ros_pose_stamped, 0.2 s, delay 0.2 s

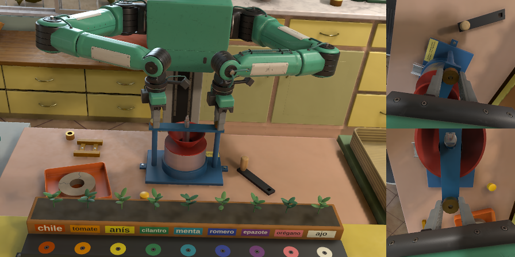R 571 -107 971, 0 0 -100, 98 18 0, 30. L 571 99 972, 0 1 -100, 98 19 0, 30. Base. Camera 1823 -74 1791, -83 6 -56, 3 100 6
right_pose: {position: {x: 0.5710, y: -0.1075, z: 0.9714}, orientation: {x: 0.639, y: 0.769, z: 0.000, w: 0.001}}
right_gripper: {position: 0.0299}
left_pose: {position: {x: 0.5705, y: 0.0986, z: 0.9719}, orientation: {x: -0.636, y: -0.771, z: -0.003, w: 0.001}}
left_gripper: {position: 0.0299}
base: {forward: 0.0000, left: 0.0000, turn_left: 0.000}

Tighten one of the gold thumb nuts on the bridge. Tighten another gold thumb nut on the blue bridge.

right_pose: {position: {x: 0.5708, y: -0.1081, z: 0.9716}, orientation: {x: 0.909, y: 0.416, z: 0.000, w: 0.000}}
right_gripper: {position: 0.0203}
left_pose: {position: {x: 0.5708, y: 0.0990, z: 0.9719}, orientation: {x: -0.907, y: -0.420, z: 0.001, w: 0.004}}
left_gripper: {position: 0.0000}
base: {forward: 0.0000, left: -0.0001, turn_left: 0.000}
